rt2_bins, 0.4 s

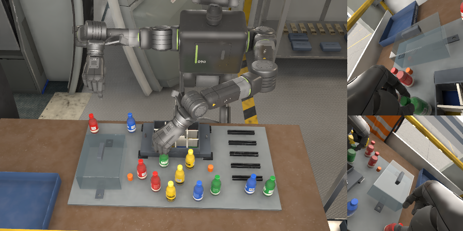R 400 -428 214, 6 0 -100, 100 0 6, 20, tips 15 23 125, 15 71 125, 6 44 75, -10 40 66, -22 39 60. L 581 -193 105, 2 -4 -100, -50 87 -5, 3, tips 16 -32 124, 16 -57 125, 6 -44 72, -10 -40 63, -21 -39 57. Base. Camera 1336 -132 1087, -69 -2 -73, -3 100 0

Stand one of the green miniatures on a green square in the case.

0 128 128 128 128 128 128 203 128 128 128 128 128 128 128 128 128 128 128 128 128 128 128 120 127 167 128 128 128 255 128 128 128 128 128 128 128 128 126 128 128 126 128 128 126 128 128 128
